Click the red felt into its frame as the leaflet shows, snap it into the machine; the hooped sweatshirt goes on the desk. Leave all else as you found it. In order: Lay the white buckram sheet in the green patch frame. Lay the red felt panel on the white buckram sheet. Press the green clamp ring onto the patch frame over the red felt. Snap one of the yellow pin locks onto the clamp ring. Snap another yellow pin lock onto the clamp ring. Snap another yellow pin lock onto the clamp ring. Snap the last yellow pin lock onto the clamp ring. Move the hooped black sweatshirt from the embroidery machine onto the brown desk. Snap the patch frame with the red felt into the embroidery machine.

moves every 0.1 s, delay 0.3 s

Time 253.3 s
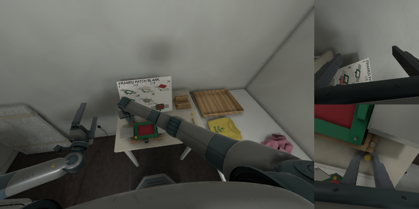C551 R448693363496599512404500470015e525624314 L402626343486500599500400500128e343597236 E492551

R501485499
R502471498
R506459494
R511455489500498500500
R514465485500492500500
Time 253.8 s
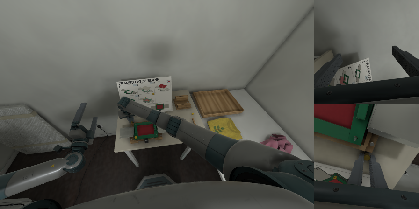C551 R448690363496599512404500470015e526623315 L402626343486500599500400500128e343597236 E492551

R514479484499485500500
R511492487499480499500
R507497491499478499500
R505499494500477500500
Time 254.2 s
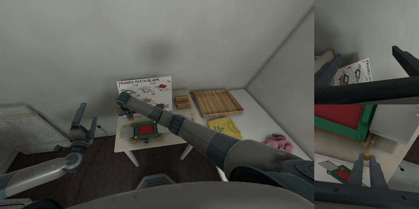C551 R451677360495599512406500466015e532624317 L402626343486500599500400500128e343597236 E492551

R504498495500477500500
R504499495500476500500
R504499495500476500500
R504499495499476500500
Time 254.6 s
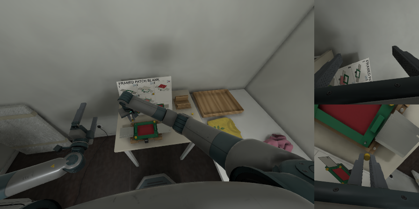C551 R453676357493599510418500443015e536623319 L402626343486500599500400500128e343597236 E492551

R504499495500477500500e509492510
R504499495500477500500
R504499495500477501500
R504499494499476501500
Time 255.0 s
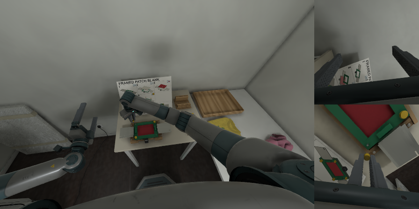C551 R454676356491599508437500423015e539621321 L402626343486500599500400500128e343597236 E492551

R504499495499476500500
R504499495500476500500
R504499495500477500500
R504499494500477500500
